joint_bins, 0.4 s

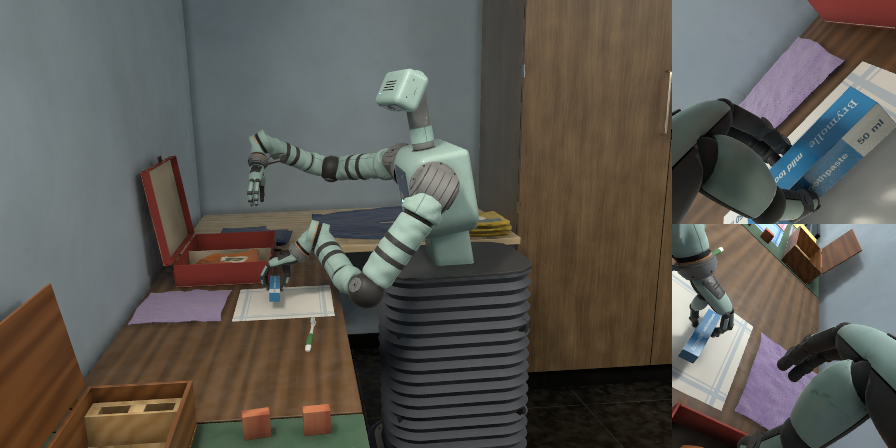R joints 67 61 -30 88 134 -99 -7, 547 -217 265, 1 6 -100, 25 97 6, 61, tips 13 2 104, 18 76 105, 3 76 105. L joints 42 12 -48 105 25 -110 96, 499 -7 46, 21 0 -98, -98 -1 -21, 26, tips 14 -18 105, 18 -57 105, 4 -57 105. Torso joints 206. Base. Camera 394 1691 625, -5 -97 -23, -100 6 -3

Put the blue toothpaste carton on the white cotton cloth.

128 128 128 128 128 128 128 192 128 128 128 128 128 128 128 128 128 126 128 120 117 117 143 130 38 128 128 128 128 128 128 128 128 128 128 128 128 128
